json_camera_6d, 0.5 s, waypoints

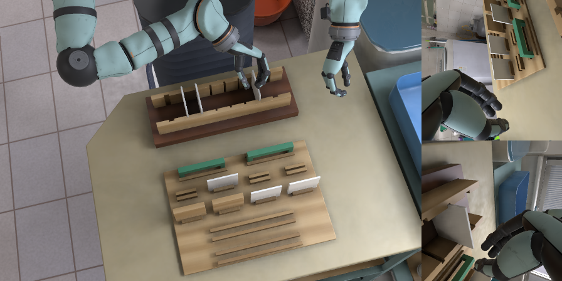R 98 -134 1250, 11 91 41, 98 -17 11, 12, tips 13 27 105, 18 52 105, 4 52 105. L 298 -121 1194, 47 62 63, 60 -74 28, 12, tips 13 -27 105, 17 -51 105, 4 -52 105. Base. Camera 1232, -5 -39 -92
{"right": {"position": [0.098, -0.134, 1.250], "rotation": [-0.169, -0.385, 0.907, 0.979, -0.172, 0.109], "gripper": 0.012, "thumb": [0.013, 0.027, 0.105], "index": [0.018, 0.052, 0.105], "middle": [0.004, 0.052, 0.105]}, "left": {"position": [0.298, -0.121, 1.194], "rotation": [-0.647, -0.249, 0.721, 0.604, -0.745, 0.284], "gripper": 0.012, "thumb": [0.013, -0.027, 0.105], "index": [0.017, -0.051, 0.105], "middle": [0.004, -0.052, 0.105]}, "base": [0.000, 0.000, 0.000]}

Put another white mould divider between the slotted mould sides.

{"right": {"position": [0.067, -0.070, 1.225], "rotation": [0.274, -0.357, 0.893, 0.925, 0.352, -0.143], "gripper": 0.012, "thumb": [0.013, 0.027, 0.105], "index": [0.018, 0.051, 0.106], "middle": [0.004, 0.051, 0.105]}, "left": {"position": [0.298, -0.121, 1.194], "rotation": [-0.646, -0.250, 0.721, 0.604, -0.745, 0.284], "gripper": 0.013, "thumb": [0.012, -0.027, 0.105], "index": [0.017, -0.051, 0.105], "middle": [0.004, -0.052, 0.105]}, "base": [0.000, 0.000, 0.000]}
